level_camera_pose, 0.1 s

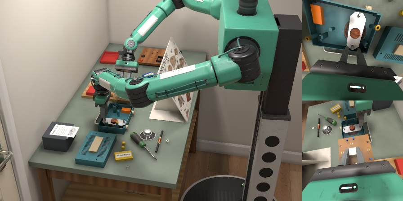R -137 1113 1824, -14 71 -69, -98 0 21, 23. L -226 1181 1665, 0 100 0, -21 0 -98, 26. Base. Camera 1245, 0 55 83, 100 0 0
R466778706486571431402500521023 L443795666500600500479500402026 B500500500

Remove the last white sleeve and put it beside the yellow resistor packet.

R466778706486571431402500521000 L443800666500600500479500402026
